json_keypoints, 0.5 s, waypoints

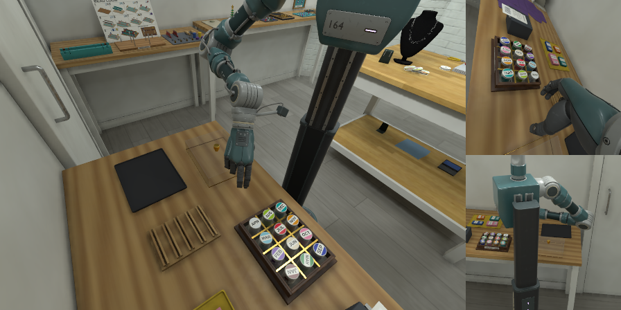R 357 -99 109, -1 0 -100, 89 47 -1, 66, tips 16 4 125, 24 87 125, 7 84 125, -10 40 66, -21 39 60. Base. Camera 735 96 586, -61 -38 -69, -56 83 4
{"arm": {"points": [357.7, -98.6, 228.6, 319.0, -118.8, 108.9, 394.8, -78.9, 108.3], "thumb": [15.6, 4.4, 125.4], "index": [23.7, 86.5, 125.4], "middle": [6.5, 83.7, 125.4], "ring": [-9.8, 40.5, 65.9], "little": [-21.0, 39.3, 59.7]}, "base": [0.0, 0.0, 0.000]}

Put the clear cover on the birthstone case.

{"arm": {"points": [284.9, -242.3, 224.6, 256.4, -269.1, 104.9, 312.0, -217.3, 104.2], "thumb": [15.1, 9.8, 124.8], "index": [23.7, 80.1, 125.5], "middle": [6.5, 80.3, 125.4], "ring": [-9.9, 40.6, 65.8], "little": [-20.7, 39.4, 59.8]}}
